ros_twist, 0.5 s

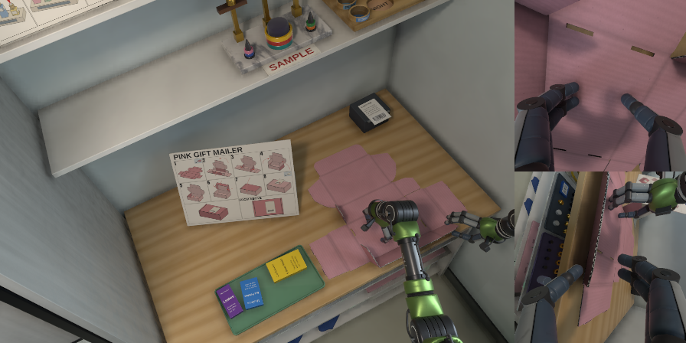R 548 -166 58, 69 53 -50, 46 21 86, 50, tips 0 -34 146, 12 33 146, -12 33 147. L 674 37 20, -1 0 -100, 99 17 -1, 60, tips 0 39 146, 12 -38 147, -12 -38 147. Base. Camera 181 512 1411, 55 -13 -83, -42 -90 -14

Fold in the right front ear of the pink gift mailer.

right_twist: {linear: {x: 0.078, y: 0.041, z: 0.031}, angular: {x: -0.57, y: -0.14, z: 1.04}}
right_gripper: {position: 0.049}
right_thumb: {thumb_x: 0.000, thumb_y: 0.000, thumb_z: 0.000}
right_index: {index_x: 0.000, index_y: 0.000, index_z: 0.000}
right_middle: {middle_x: 0.000, middle_y: 0.000, middle_z: 0.000}
left_twist: {linear: {x: 0.000, y: 0.000, z: 0.000}, angular: {x: 0.00, y: 0.00, z: 0.00}}
left_gripper: {position: 0.061}
left_thumb: {thumb_x: 0.000, thumb_y: 0.000, thumb_z: 0.000}
left_index: {index_x: 0.000, index_y: -0.001, index_z: -0.002}
left_middle: {middle_x: 0.000, middle_y: 0.001, middle_z: -0.002}
cmd_vel: {linear: {x: 0.000, y: 0.000}, angular: {z: 0.000}}
